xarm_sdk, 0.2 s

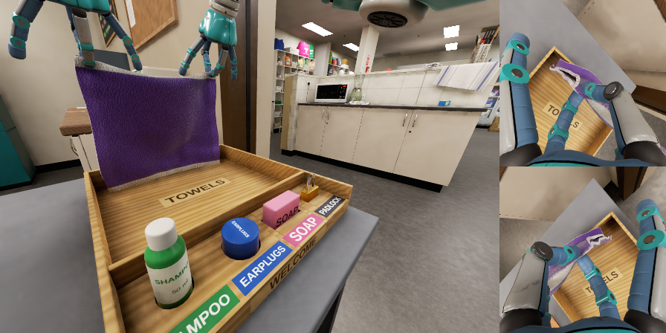R 649 -228 262, 47 10 -87, -85 -18 -49, 0, tips 0 -12 120, 76 0 122, 0 0 119, -76 0 122. L 598 10 266, 49 11 -87, 85 18 50, 0, tips 0 6 122, 75 0 122, 0 -7 123, -75 0 122. Base. Camera 158 -48 206, 80 -48 -37, -52 -86 0
right.set_servo_cartesian([649.4, -227.9, 261.7, -150.9, 0.1, -77.8])
right.set_gripper_position(0)
right.move_thumb(0.0, -12.3, 119.8)
right.move_index(75.5, 0.0, 122.0)
right.move_middle(0.0, -0.4, 118.7)
right.move_ring(-75.8, 0.0, 122.0)
left.set_servo_cartesian([597.8, 10.1, 265.5, 150.1, -0.5, 102.2])
left.set_gripper_position(0)
left.move_thumb(0.0, 6.1, 122.2)
left.move_index(75.5, 0.0, 122.2)
left.move_middle(0.0, -6.5, 123.1)
left.move_ring(-75.0, 0.0, 121.9)
base.move(0.0, 0.0, 0.0)

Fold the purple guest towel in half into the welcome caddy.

right.set_servo_cartesian([625.1, -234.2, 229.9, -153.8, 0.1, -77.8])
right.move_thumb(0.0, 12.8, 100.5)
right.move_index(76.3, 0.0, 121.5)
right.move_middle(0.0, -31.6, 82.2)
right.move_ring(-75.6, 0.0, 122.1)
left.set_servo_cartesian([574.6, 5.6, 233.8, 153.0, -0.5, 102.2])
left.move_thumb(0.0, -24.2, 95.0)
left.move_index(76.0, 0.0, 121.8)
left.move_middle(0.0, 33.7, 76.9)
left.move_ring(-75.6, 0.0, 121.8)
